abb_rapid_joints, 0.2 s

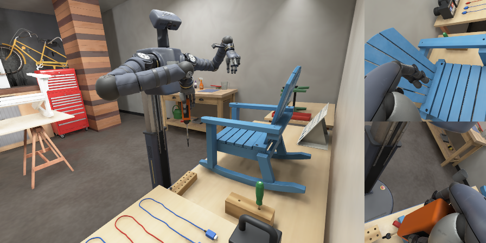R joints 56 66 -59 130 112 -80 -66, 304 -183 449, 3 2 -100, -58 82 0, 36, tips 20 21 124, 19 72 125, 4 72 126, -12 62 121, -28 67 109. L joints 37 79 -6 131 105 -82 1, 375 273 603, 0 0 -100, -67 74 0, 73, tips 15 -3 125, 24 -91 126, 6 -91 125, -10 -40 66, -22 -40 59. Torso joints 880. Base. Camera 802 -913 664, -56 77 -30, 82 56 -7
T_ROB_R: MoveAbsJ [56.0,66.0,-59.2,130.3,112.3,-80.5,-66.4], vmax, fine, tool0;
T_ROB_R: g_MoveTo 36.1;
T_ROB_R: Set_thumb [20.4,21.0,124.2];
T_ROB_R: Set_index [19.2,71.9,125.5];
T_ROB_R: Set_middle [3.7,72.3,125.8];
T_ROB_R: Set_ring [-12.4,62.1,120.7];
T_ROB_R: Set_little [-27.5,66.9,109.2];
T_ROB_L: MoveAbsJ [36.9,79.1,-5.7,130.6,104.5,-82.5,0.5], vmax, fine, tool0;
T_ROB_L: g_MoveTo 73.2;
T_ROB_L: Set_thumb [14.8,-2.8,124.8];
T_ROB_L: Set_index [24.3,-91.0,125.6];
T_ROB_L: Set_middle [6.0,-91.2,125.4];
T_ROB_L: Set_ring [-10.0,-40.5,66.3];
T_ROB_L: Set_little [-21.7,-39.6,59.3];
Set_torso [880.5];
Set_base [0.0,0.0,0.0];

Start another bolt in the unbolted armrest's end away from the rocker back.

T_ROB_R: MoveAbsJ [63.2,59.1,-57.4,129.3,115.6,-83.1,-55.7], vmax, fine, tool0;
T_ROB_R: g_MoveTo 21.2;
T_ROB_R: Set_thumb [18.9,50.0,115.2];
T_ROB_R: Set_index [19.5,53.8,120.4];
T_ROB_R: Set_middle [3.9,62.2,122.6];
T_ROB_R: Set_ring [-12.5,61.1,120.7];
T_ROB_R: Set_little [-27.4,66.8,109.2];
T_ROB_L: MoveAbsJ [36.3,79.4,-5.4,130.6,104.6,-82.1,0.4], vmax, fine, tool0;
T_ROB_L: g_MoveTo 73.5;
T_ROB_L: Set_thumb [14.9,-2.1,124.8];
T_ROB_L: Set_index [24.2,-90.9,125.7];
T_ROB_L: Set_middle [5.9,-91.0,125.4];
T_ROB_L: Set_ring [-10.0,-40.7,66.0];
T_ROB_L: Set_little [-21.4,-39.5,59.0];
